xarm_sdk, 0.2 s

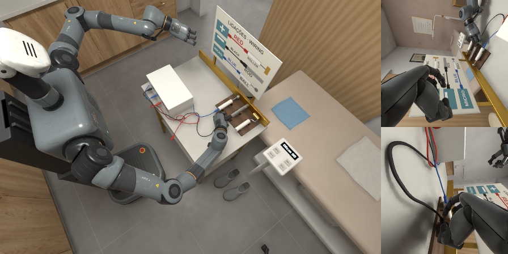R 692 -158 837, 72 10 -68, 5 98 20, 8, tips 17 28 108, 25 63 109, 6 44 71, -13 40 64. L 675 215 1118, 74 7 -67, -27 94 -20, 14, tips 18 -25 107, 26 -67 109, 6 -43 75, -13 -40 67. Base. Camera 292 -487 1827, 19 35 -92, 88 -47 0
right.set_servo_cartesian([692.1, -157.9, 837.3, 164.0, 44.6, 165.9])
right.set_gripper_position(75)
right.move_thumb(17.3, 28.5, 107.6)
right.move_index(25.4, 62.7, 108.8)
right.move_middle(5.6, 44.3, 70.5)
right.move_ring(-13.2, 40.3, 64.0)
left.set_servo_cartesian([675.1, 215.2, 1117.8, -163.0, 45.6, -151.7])
left.set_gripper_position(120)
left.move_thumb(17.6, -25.2, 107.4)
left.move_index(25.8, -67.1, 108.8)
left.move_middle(5.6, -43.4, 75.2)
left.move_ring(-13.1, -39.8, 66.5)
base.move(0.0, 0.0, 0.0)

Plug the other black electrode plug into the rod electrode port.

right.set_servo_cartesian([680.0, -160.9, 834.9, 164.0, 44.6, 165.9])
right.set_gripper_position(62)
right.move_thumb(17.1, 30.2, 107.5)
right.move_index(25.7, 62.8, 109.3)
right.move_middle(5.6, 44.0, 73.9)
right.move_ring(-13.4, 40.1, 65.8)
left.set_servo_cartesian([674.9, 215.2, 1118.0, -163.0, 45.6, -151.7])
left.set_gripper_position(124)
left.move_thumb(17.7, -25.3, 107.4)
left.move_index(26.4, -67.2, 108.6)
left.move_middle(5.6, -43.6, 74.5)
left.move_ring(-13.4, -40.0, 66.2)
